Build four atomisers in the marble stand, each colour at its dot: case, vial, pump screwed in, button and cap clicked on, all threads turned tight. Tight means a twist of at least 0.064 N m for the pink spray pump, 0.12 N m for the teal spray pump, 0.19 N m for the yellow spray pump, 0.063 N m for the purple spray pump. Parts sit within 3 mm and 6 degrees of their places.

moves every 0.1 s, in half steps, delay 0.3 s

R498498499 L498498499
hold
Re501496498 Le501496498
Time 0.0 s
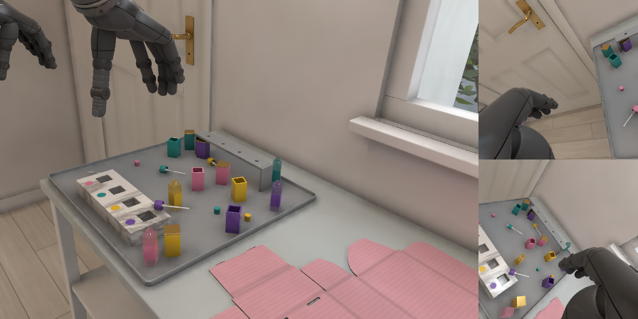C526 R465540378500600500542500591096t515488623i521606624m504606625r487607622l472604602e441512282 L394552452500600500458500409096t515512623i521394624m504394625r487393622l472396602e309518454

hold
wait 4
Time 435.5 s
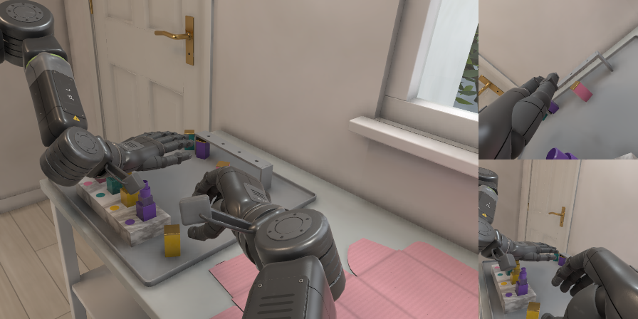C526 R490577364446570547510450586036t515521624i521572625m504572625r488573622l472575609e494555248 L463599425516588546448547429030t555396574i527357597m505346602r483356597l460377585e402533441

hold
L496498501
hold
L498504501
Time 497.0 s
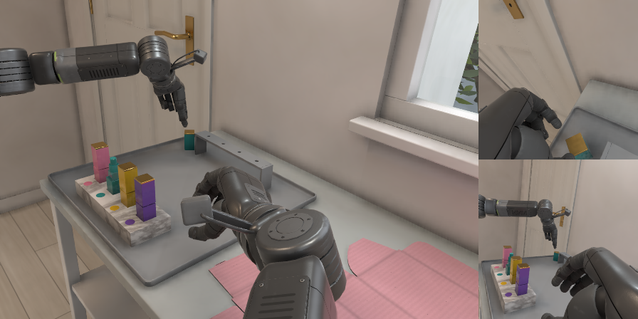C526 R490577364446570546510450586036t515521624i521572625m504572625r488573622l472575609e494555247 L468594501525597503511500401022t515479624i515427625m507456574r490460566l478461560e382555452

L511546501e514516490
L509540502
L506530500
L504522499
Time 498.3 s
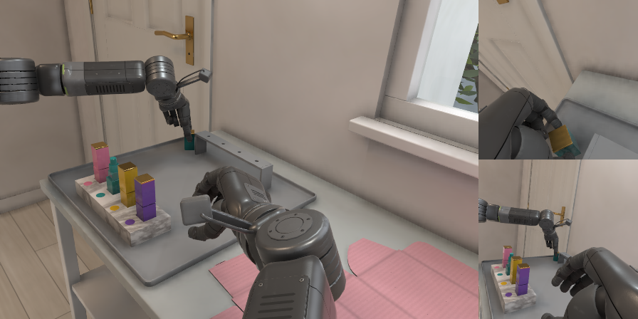C526 R490577364446570547510450586036t515521624i521572625m504572625r488573622l472575609e494555248 L471605501525597503510500401020t515478624i515428625m507456574r490460566l478461560e385559449

Lt500497500i500505500
Li500504499
Lt501487497i502513496m500500498r500499498l501499498
Lt502478493i504521492m500500497r500500497
Lt502475491i504522491m500500497r500500497l501500497
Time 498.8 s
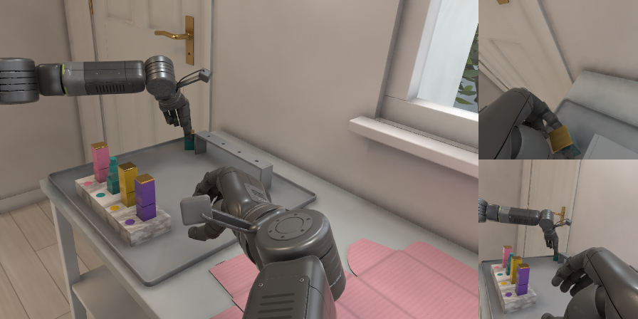C526 R490577364446570547510450586036t515521624i521572625m504572625r488573622l472575609e494555248 L471605501525597503510500401014t515474624i515434626m507456574r490460566l478461560e385559450

Lt502475491i503523491m500500497r500500497l500500498
Lm500500497r500500497l500500498
Lm500500497r500500497l500500498
Lm500500497r500500497l501499498
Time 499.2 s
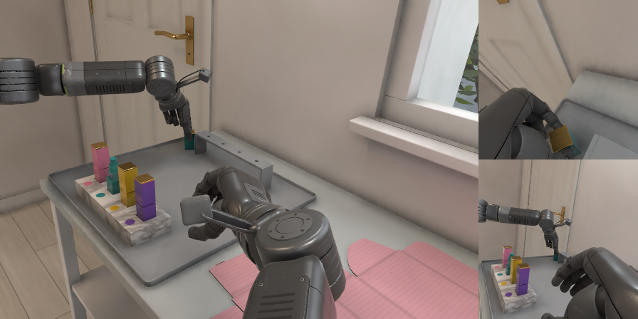C526 R490577364446570546510450586036t515521624i521572625m504572625r488573622l472575609e494555248 L471605501525597503510500401011t515472624i516436625m507456571r490460563l479461557e385559450

hold
L495488495m500500497r500499497l500499498
L493468489499504498500
L484450469499512498500m500500497l500500498
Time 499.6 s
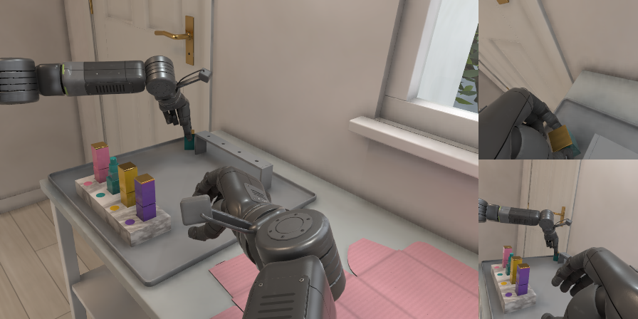C526 R490577364446570546510450586036t515521624i521572625m504572625r488573622l472575609e494555248 L471605501525597503510500401011t515471624i515436625m507456567r490460559l479460554e385559450

L472444439500522500500
L461446415500532500500m499499499r499499499l500499499e427486528
L458450404500536500500e421486523
L457454400498540501500e424488518
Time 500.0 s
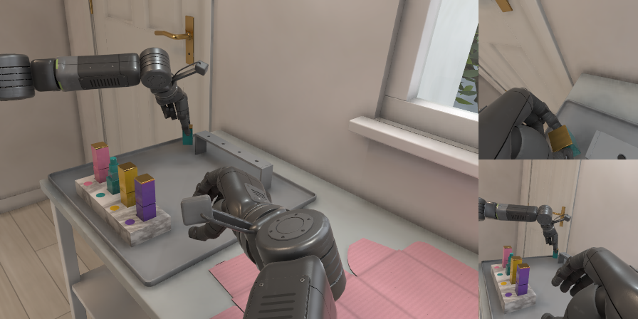C526 R490577364446570547510450586036t515521624i521572625m504572625r488573622l472575609e494555248 L469598497526596502506500400011t515471624i515436625m507456564r490459557l479459552e382557451

L457458400498542501500r500498499e433488513
L457460400498542501500
L459462401498542501500
L459464401498542501500
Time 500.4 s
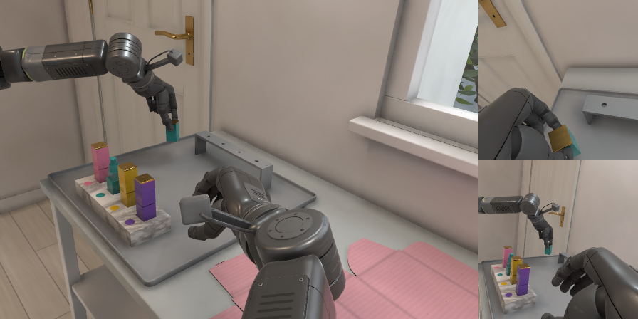C526 R490577364446570547510450586036t515521624i521572625m504572625r488573622l472575609e494555247 L461589479526596496482501402011t515471624i515436625m506455563r490458556l478458551e367555456

L459464401498542501500
L456464398498542501500e457484503
L456466396498542501500e463482501
L458470397500540500500e469484500
